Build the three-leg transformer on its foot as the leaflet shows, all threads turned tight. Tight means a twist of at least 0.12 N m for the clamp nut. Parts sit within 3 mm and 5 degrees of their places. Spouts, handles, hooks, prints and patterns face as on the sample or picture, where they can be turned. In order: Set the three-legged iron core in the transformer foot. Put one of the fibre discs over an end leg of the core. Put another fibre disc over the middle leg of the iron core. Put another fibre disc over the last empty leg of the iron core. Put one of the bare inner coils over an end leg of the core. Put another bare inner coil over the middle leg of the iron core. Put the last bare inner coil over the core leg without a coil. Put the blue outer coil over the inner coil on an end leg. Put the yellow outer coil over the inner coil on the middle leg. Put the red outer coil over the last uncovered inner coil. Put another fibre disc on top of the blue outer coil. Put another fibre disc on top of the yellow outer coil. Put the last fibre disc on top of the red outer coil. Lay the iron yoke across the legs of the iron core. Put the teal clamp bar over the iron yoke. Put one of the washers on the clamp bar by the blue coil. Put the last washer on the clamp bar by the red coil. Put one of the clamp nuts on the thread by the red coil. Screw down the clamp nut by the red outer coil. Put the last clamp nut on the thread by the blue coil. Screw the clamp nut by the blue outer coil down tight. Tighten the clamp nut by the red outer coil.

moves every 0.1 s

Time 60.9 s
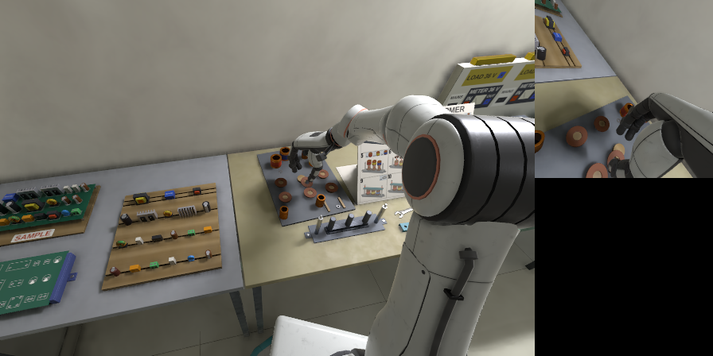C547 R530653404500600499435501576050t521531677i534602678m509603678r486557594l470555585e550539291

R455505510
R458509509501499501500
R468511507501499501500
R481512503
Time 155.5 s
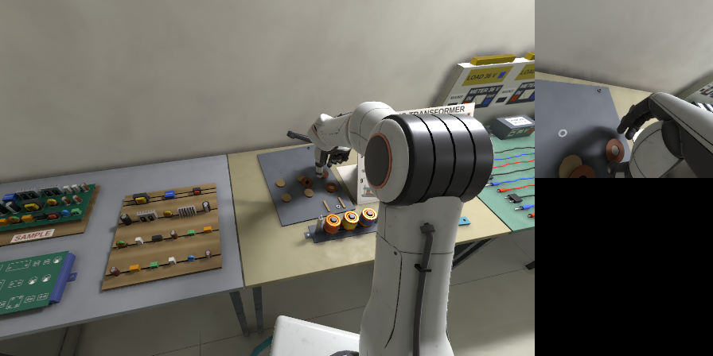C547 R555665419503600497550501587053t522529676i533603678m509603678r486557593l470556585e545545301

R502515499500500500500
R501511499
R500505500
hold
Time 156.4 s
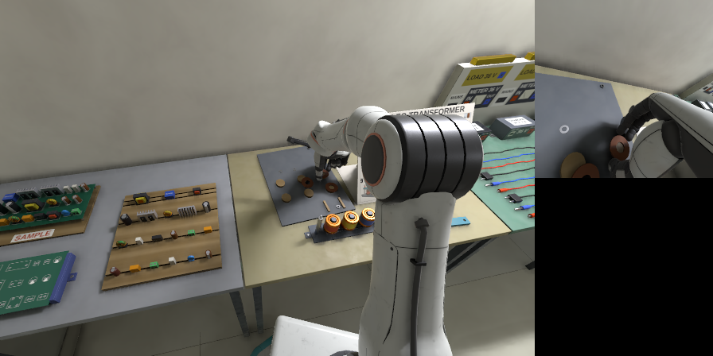C547 R556670419503600497550501587045t522533676i533600678m509599678r486557593l470556585e545547304

Rt500504500i500496500m500495500
Rm500495500
Rt500499500i500496500m501500500
Rt500502499i500501500m500499499
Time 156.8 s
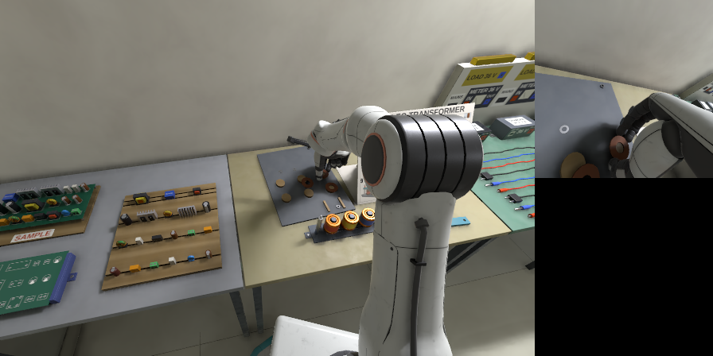C547 R556670419503600497550501587043t522533677i534597678m509597678r486557593l470556585e545547304

Rt500506499i500499500m500498499r500500498l500500498
Rt500509499m500496499r500500496l501500496
Rt500507499r500500496
Rt500507499i500498499m500496499r500500496l501501496
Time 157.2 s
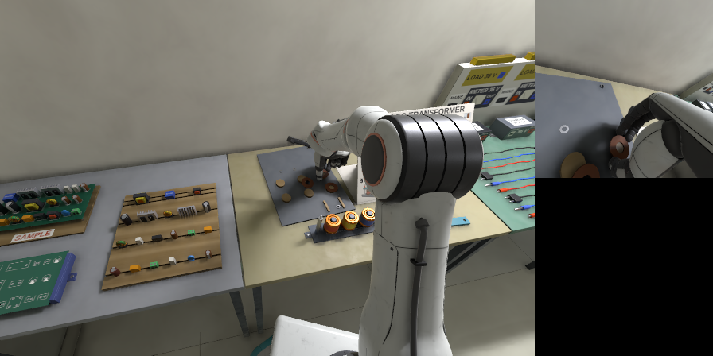C547 R556670419503600497550501587041t522535677i534598678m509596678r486557589l470556581e545547304

Rr500500496l501501496
Rr500501496
Rr500501496l500501497
Ri499497500r500501496l500501497
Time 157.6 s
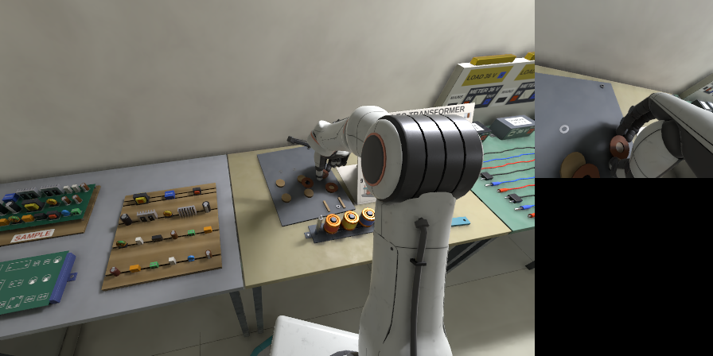C547 R556670419503600497550501587041t522535677i534598677m509596678r486558584l470557577e545547304

hold
Rr499501497l500501497
R500492498
R499483497
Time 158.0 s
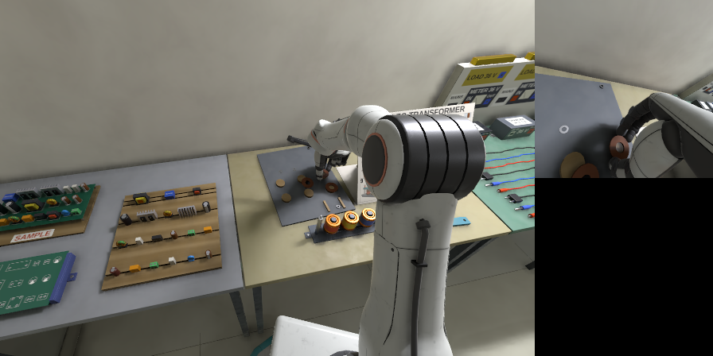C547 R555668419503600497550501587041t522535677i533597678m509596678r486559581l469558573e545546303

R490475489500496500500t501506499r500502499
R480473477500491500500
R474474466500488500500
R474478460500486500500
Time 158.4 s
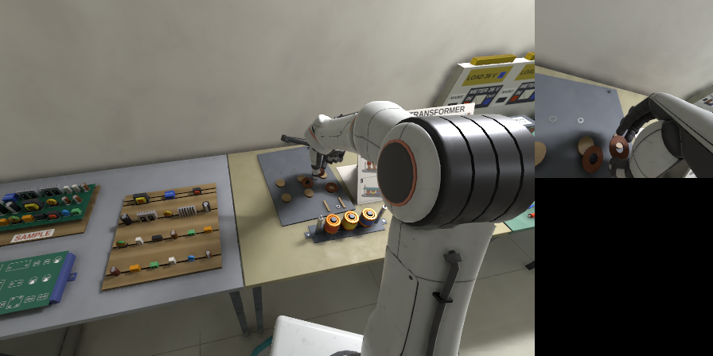C547 R547657408504600498537500593041t522535677i533597678m509596678r486560580l469559573e544539291

R476481456499485501500
R481483453499485501500
R490485449499485501500
R500487448499484501500
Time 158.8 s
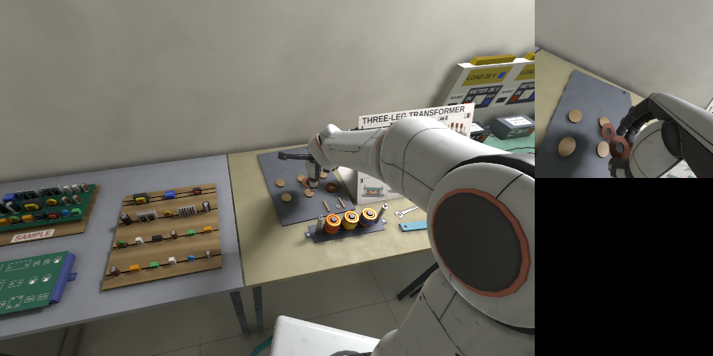C547 R540650388504600500515500599041t522535677i533597678m509596678r486560580l469559573e545532270

R509490457499487501500
R516493468498490501500
R519495474498491501500
R520495477498491501500
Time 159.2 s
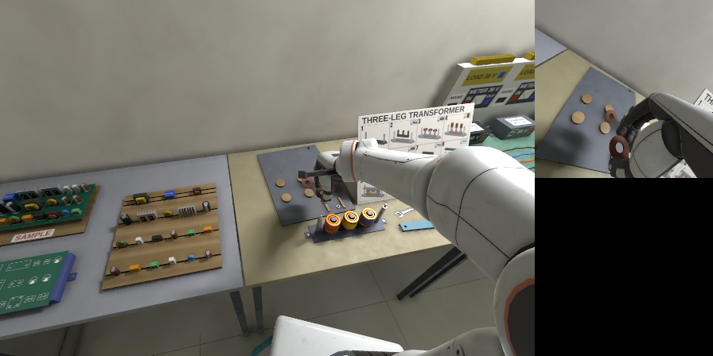C547 R546647374503600500499500600041t522535677i533597678m509596678r486560580l469559573e546530254

R522496481499492500500
R524498485499492500500
R525499486499492500500
R527499486499492500500
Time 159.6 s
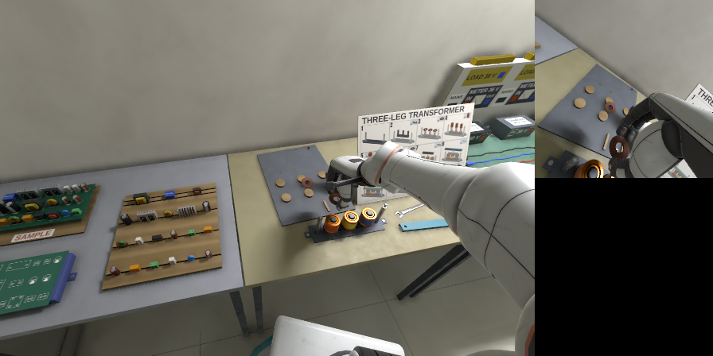C547 R556646368503600500487500599041t522535677i533597678m509596678r486560580l469559573e546530249

R532500487499491500500
R535500489500489500500
R539503490500488500500
R544506491499487499500
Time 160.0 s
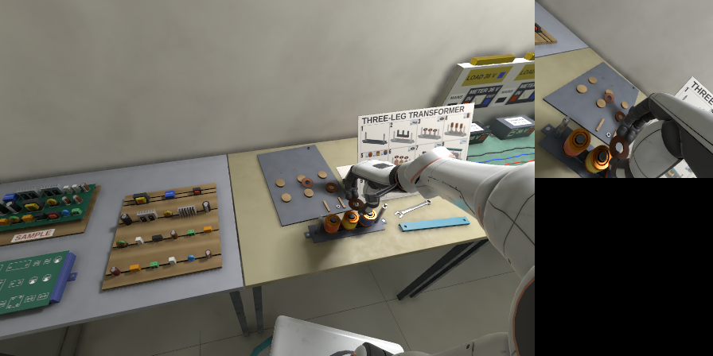C547 R571647364502600501471499596041t522535677i533597678m509596678r486560580l469559573e546530252

R541510493499489499500
R526513496499493500500
R512512498
hold
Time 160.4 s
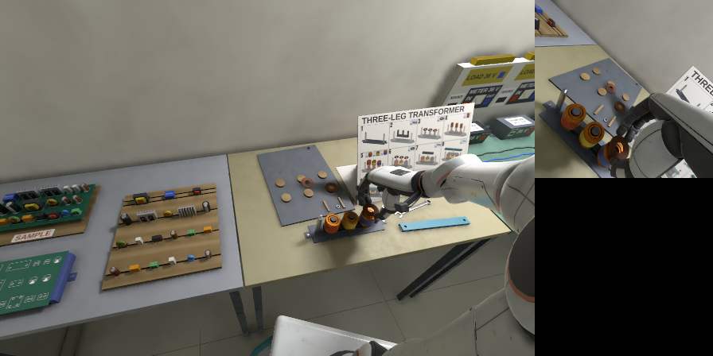C547 R581651363501600501462500593041t522535677i533597678m509596678r486560580l469559573e551530260

Rt499507498
hold
hold
hold
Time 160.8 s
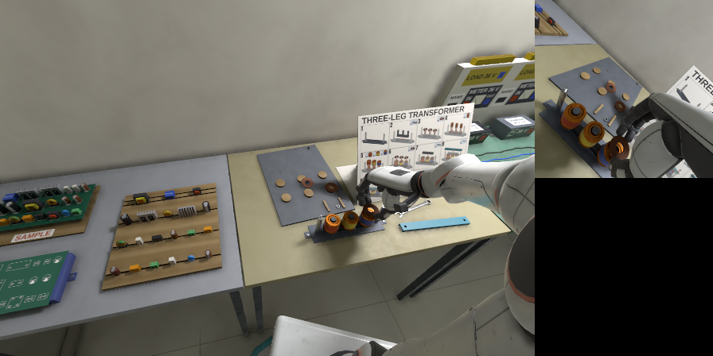C547 R581651363502600501462500593041t521535676i533597678m509596678r486560580l469559573e551530260

hold
R500500500
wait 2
R500499500
hold
R500500499
R500505499
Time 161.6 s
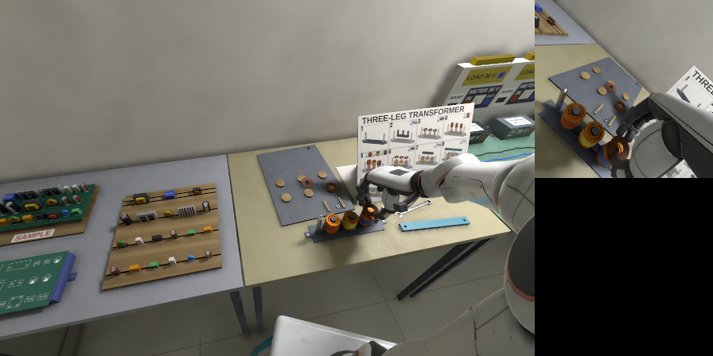C547 R581652363502600501462500593041t521535676i533597678m509596678r486560580l469559573e552530261

R500509499500499499500
R500510499t501506499
R500508500
R500504500
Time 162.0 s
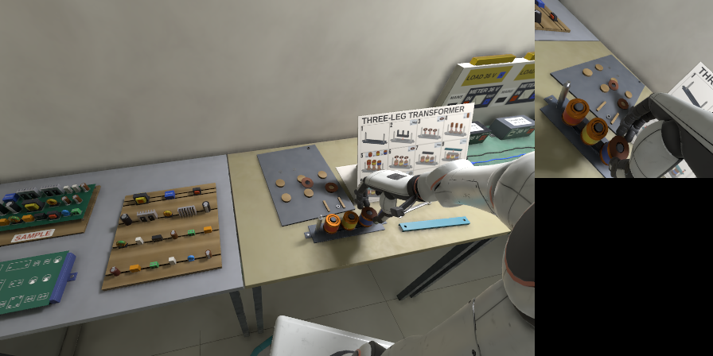C547 R581656363503600500462501592041t522535676i533597678m509596678r486560580l469559573e553531263

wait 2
Rt500503500i500499500m500498500
Rt500499500i500499500m500499500
Ri500501500m500501500
Rt500499500i500502500m500502500
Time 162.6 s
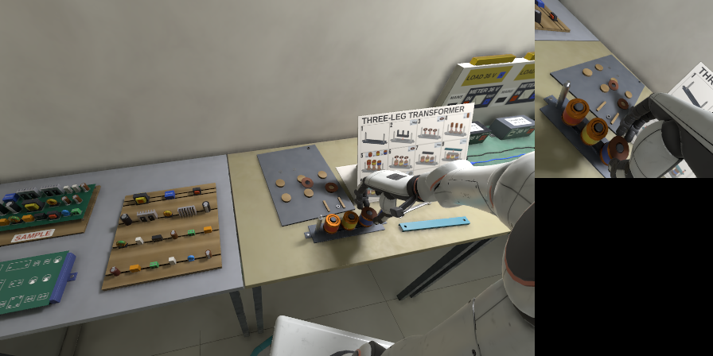C547 R581656363503600501462500592043t522533676i533597678m509596678r486560580l469559573e553531263

R500500499t500499500i500503500m500503500
Rt500497500i500503500m500503500
Ri500503500
Rt500499500m500504500r500499502l500499502
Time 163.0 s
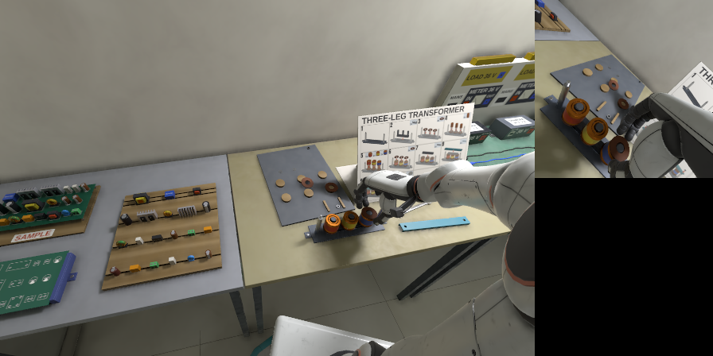C547 R581656363503600501462500592049t522531676i533601678m509600678r486560580l469559573e553531263

hold
Rr500498509l501498508
Rr500500506l500499505
Rr500499505l500499503
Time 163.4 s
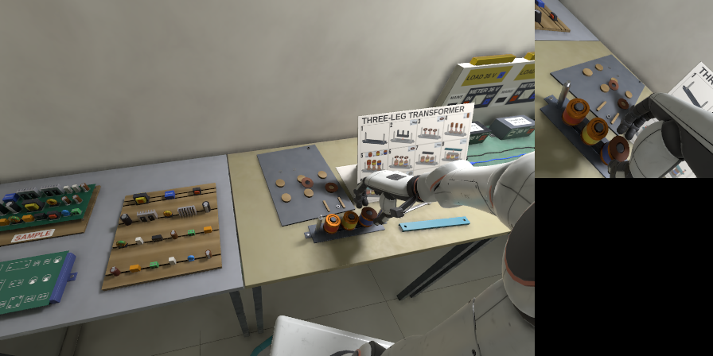C547 R581656363503600501462500592050t522531676i533602678m509603678r486558588l469556580e553531263

Rr500500503l500500502
Rl501500502
Rt500499500r500500503l501500502
R500495500500501500500i500502500m500501500r500500503l501500502
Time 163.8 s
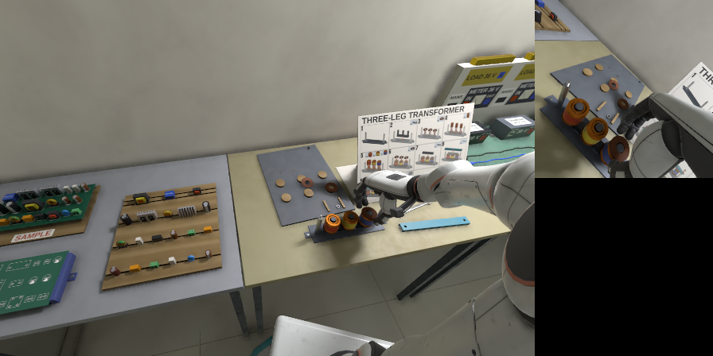C547 R581656363503600501462500592051t522531676i533602678m509603678r486558591l469556582e553531263

R499486500500503500500l500500502
R494480500500506500500i500501500r500499502l500500502
R484480501500511500500l500499502
R476484502500515500500l501499501
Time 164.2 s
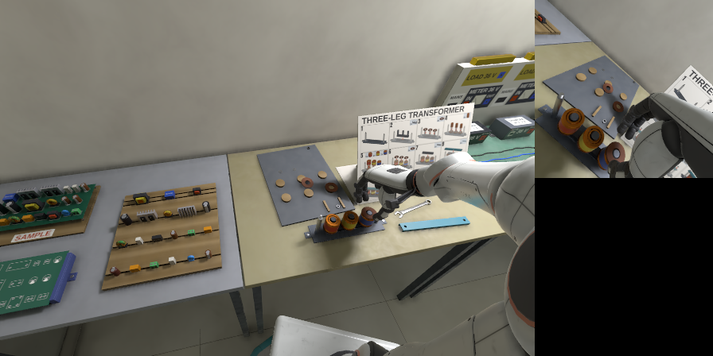C547 R578649363503600500471501596052t522530676i533604678m509604678r486557594l469556584e548530256

R473489502500515500500
R473493503500514500500
R476496504501513500500
R479497504501511500500
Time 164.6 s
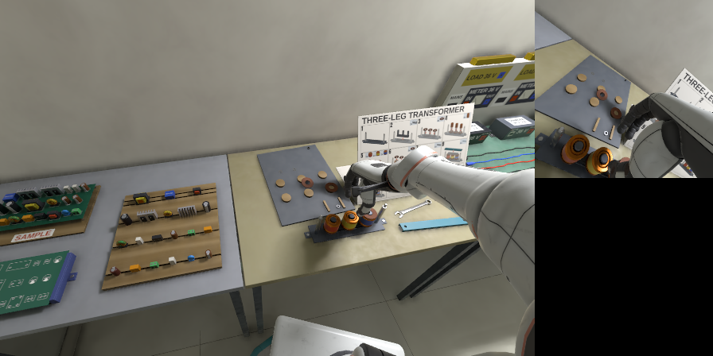C547 R567646364503600499492501600053t522530676i533604678m509604678r486557594l470555584e545530247

R480497504500510500500
R481497505500510501500
R482498506500510501500
R483498506500509500500
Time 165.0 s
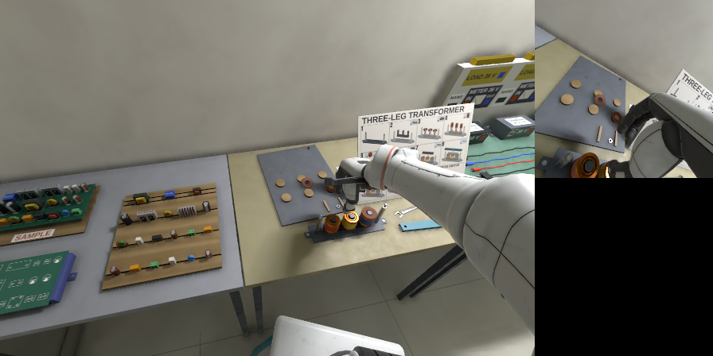C547 R559645366503600498507502600053t522530676i533604678m509604678r486557594l470555584e545530245

R483499506500509500500
R483499507501510501500
R482500510501511501500
R482500512500512500500
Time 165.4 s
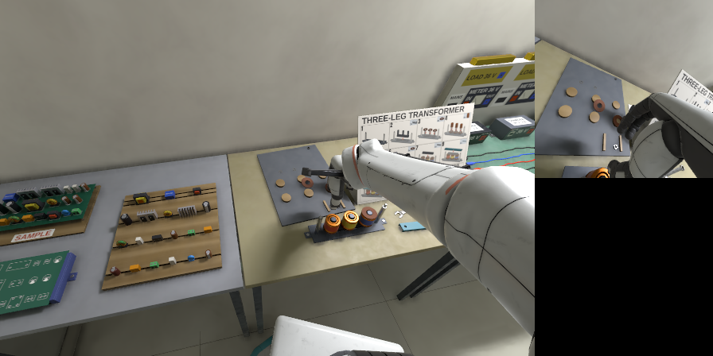C547 R552645370503600498523501597053t522530676i533604678m509604678r486557594l470555584e546530248

R482501517500513500500
R482502523500516500500
R487504528500517500500
R495505531501518500500
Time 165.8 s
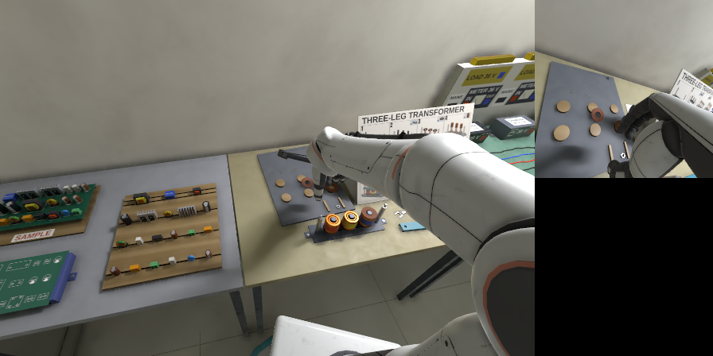C547 R544646379503600497544501590053t522530676i533604678m509604678r486557594l470555584e545530260

R505507531501517500500
R512508530501517500500
R517509527501517500500
R520510524501518499500
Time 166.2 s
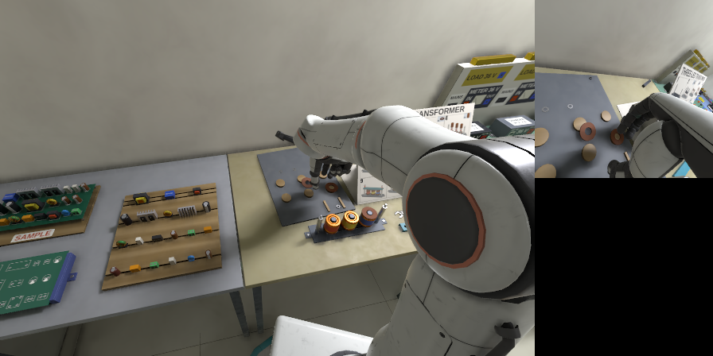C547 R548650392502600497566501575053t522530676i533604678m509604678r486557594l470555584e542534277

R522512521500518499500
R523515519500517500500
R519517513501514500500
R512517507501511499500
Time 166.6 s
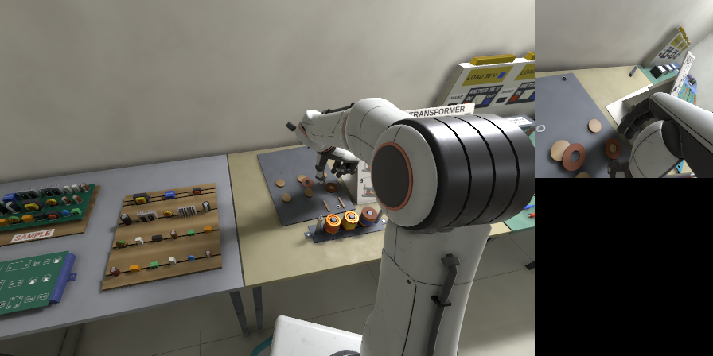C547 R557656401501600496583501556053t522530676i533604678m509604678r486557594l470555584e542539292

R506510502501506499500
R502503500
hold
hold
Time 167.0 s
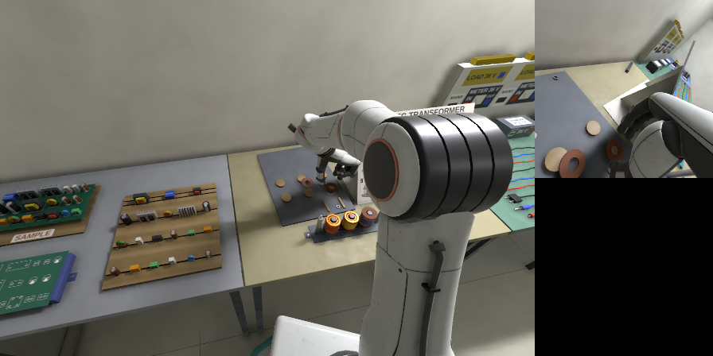C547 R558659402502600496586500551053t522530676i533604678m509604678r486557594l470555584e542541295

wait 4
R501498498
hold
hold
hold
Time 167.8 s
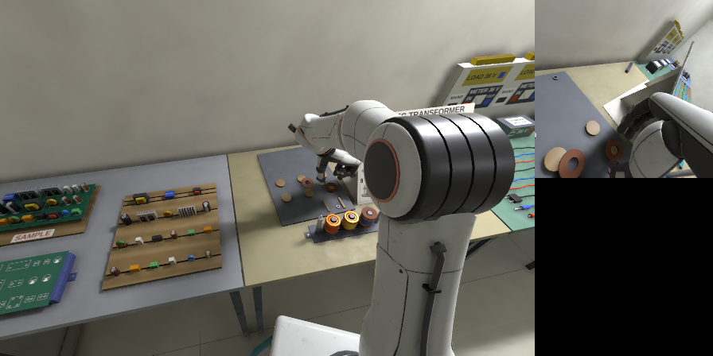C547 R558659401502600496586500552053t522530676i533604678m509604678r486557594l470555584e542541294

R504507499
R508515498
R509519498
R506517498
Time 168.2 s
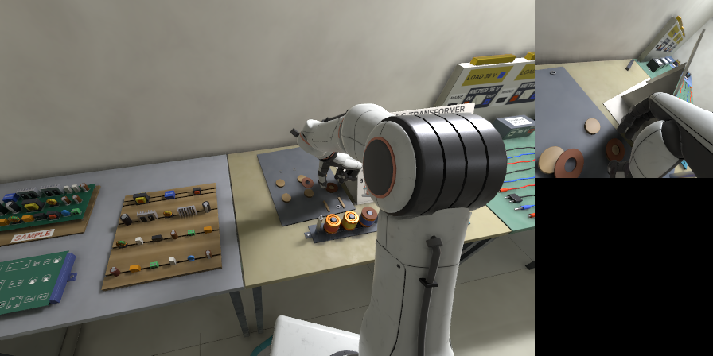C547 R561665401502600496586500551053t522530676i533604678m509604678r486557594l470555584e542542297

R503515498
R501510499
R500504499
R500501499
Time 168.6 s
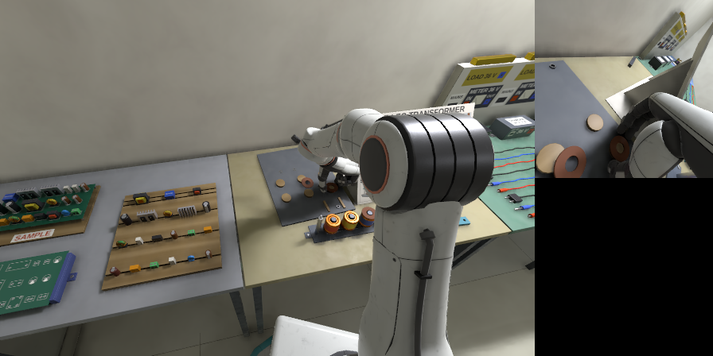C547 R561670401502600496586500552053t522530676i533604678m509604678r486557594l470555584e542543299

hold
hold
Rt500504500i500495500m500494500
hold
Rt500504500i500495500m500494500
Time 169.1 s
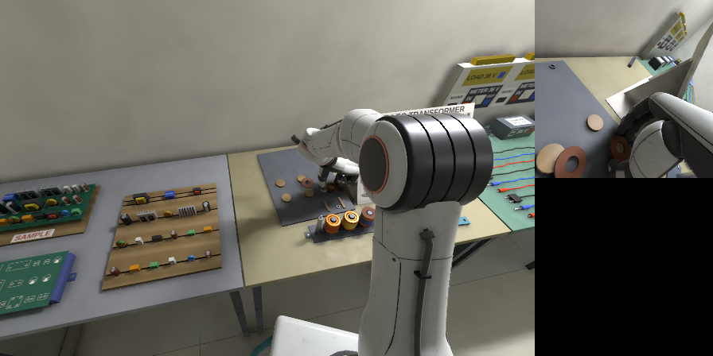C547 R561670401502600496586500552046t522533676i533600678m509599678r486557594l470555584e542544299

Rt499503500i500495500m500494500
Rt499499500i500495500m500499500
Ri500495500
Rt500499500i500495500
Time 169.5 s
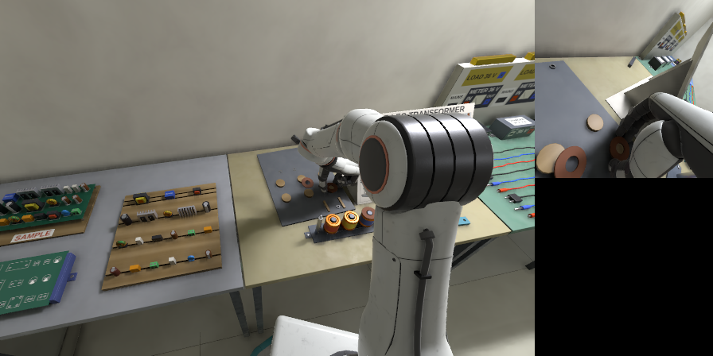C547 R561670401502600496586500552043t521532677i534596678m509597678r486557594l470555584e542544299

Ri500494500
Rt500502500i500499500m500498500
Rt501506499i500498499m500497499r500500498l500500499
Rt501509499m500496499r500500496l501500496
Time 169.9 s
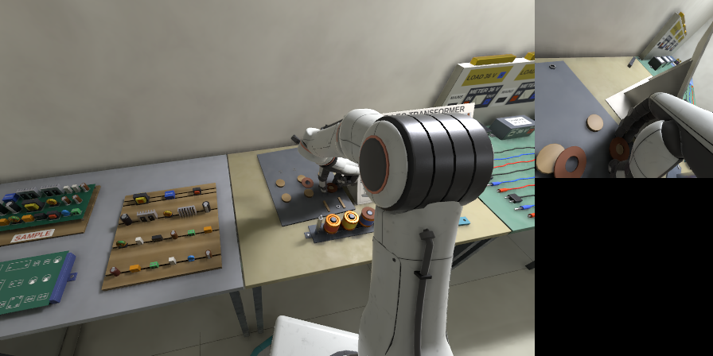C547 R561669401502600496586500552042t521532677i534594678m509596678r486557594l470555584e542543299

Ri499497499r500500496
Ri499496499m500496499r500500496l501501496
Ri499495499r500500496l501501496
R501500499r500500496
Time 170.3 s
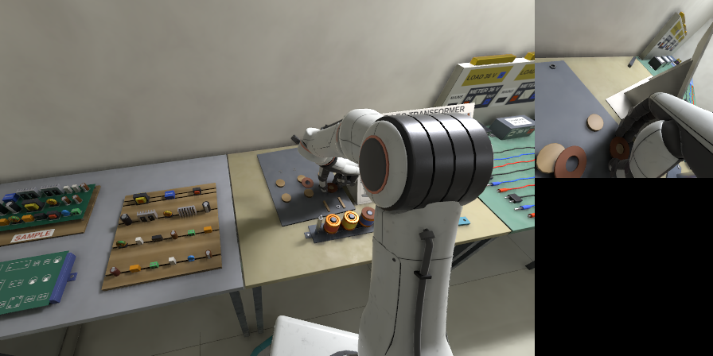C547 R561670401502600496586500552040t521533677i534594678m509596678r486557588l470556579e542544299

Rr499501496l500501497
Rr499501496l500501497
hold
Ri500496499r500501497l500501497
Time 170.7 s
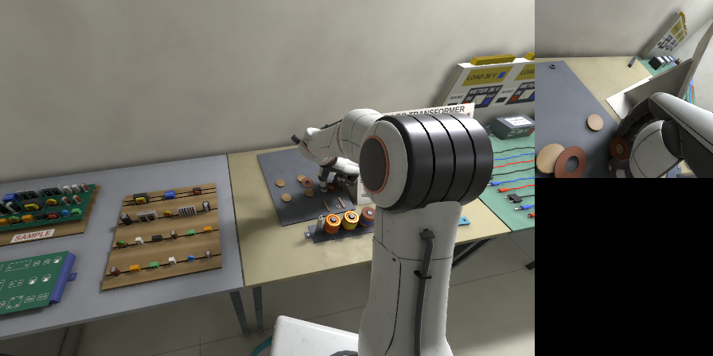C547 R561670401502600496586500552040t521533677i534594678m509595678r486557584l470557575e542544299

R499495498500498500500
R497485498500495500500
R493476496500490500500r500502499l500501499
R486473492500485500500
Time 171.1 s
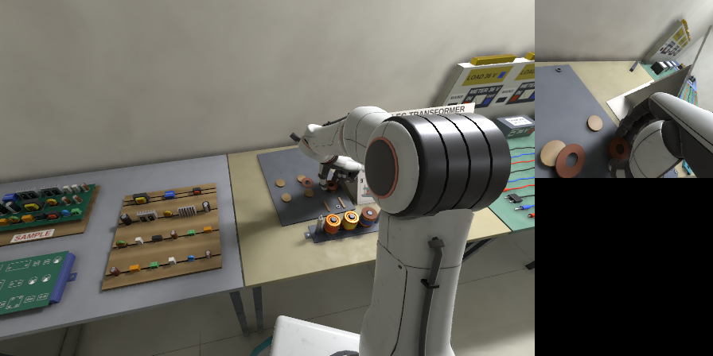C547 R560664400502600496581500558040t521533677i534593678m509595678r486559581l469558573e542541294

R481476488500482500500
R479480484500481500500r499501499
R482483479500481501500
R486484474500481501500
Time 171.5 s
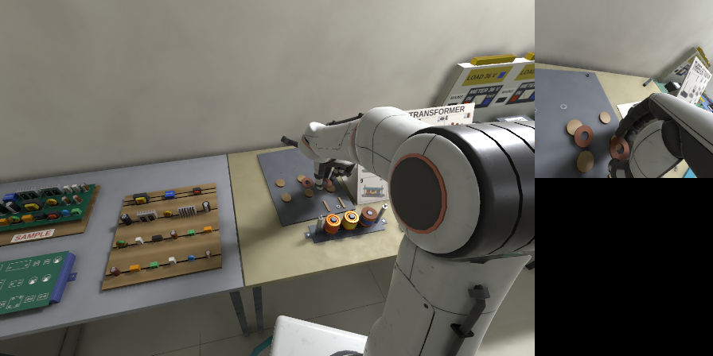C547 R551656394504600497562500579040t521533677i534593678m509595678r486560581l469559573e543535281

R491485471500481501500
R497486469500482501500
R504487469500482501500
R509489471499483501500
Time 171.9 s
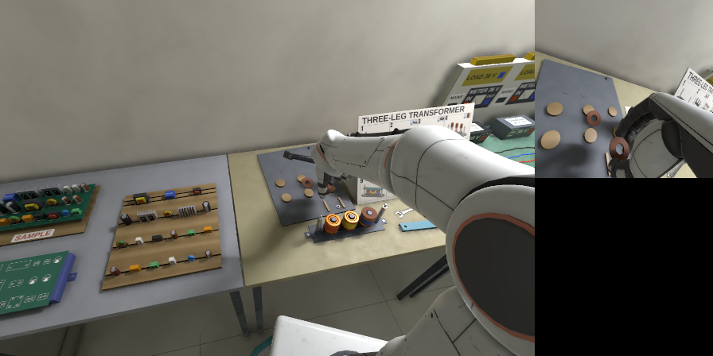C547 R549650382504600499537499593040t521533677i534593678m509595678r485560580l469559573e546530263

R512491474499485501500
R512493479499487501500
R512495483499489501500
R512496484499489501500
